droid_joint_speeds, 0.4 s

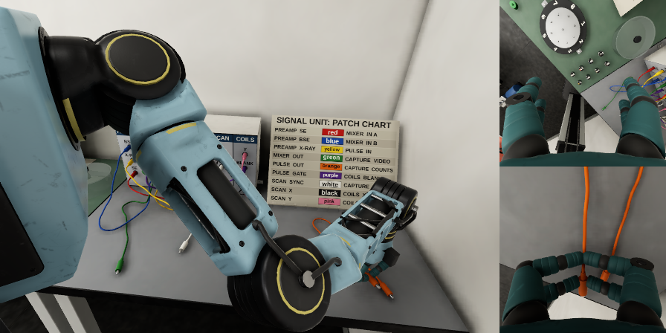R joints -45 13 80 87 48 -89 19, -47 -626 26, 3 0 -100, -8 -100 0, 0, tips 19 -5 107, 19 6 108, -19 11 107, -19 -11 107. L joints 125 16 -124 69 -50 84 -33, 547 106 361, 0 0 -100, 29 -96 0, 112, tips 19 66 131, 19 -66 131, -19 -66 131, -19 66 131. Torso joints 768. Base. Camera -256 -198 520, 76 -44 -48, -49 -87 3

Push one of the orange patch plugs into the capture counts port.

[-0.03, -0.02, -0.02, 0.10, 0.02, -0.03, -0.08, 1.00, 0.000, 0.000, 0.000, 0.000, 0.000, 0.000, 0.000, 0.000, 0.000, 0.000, 0.000, 0.000, 0.00, 0.00, 0.00, 0.00, 0.00, 0.00, 0.00, 0.00, 0.000, 0.000, 0.000, 0.000, 0.000, 0.000, 0.000, 0.000, 0.000, 0.000, 0.000, 0.000, 0.000, 0.000, 0.000, 0.000]
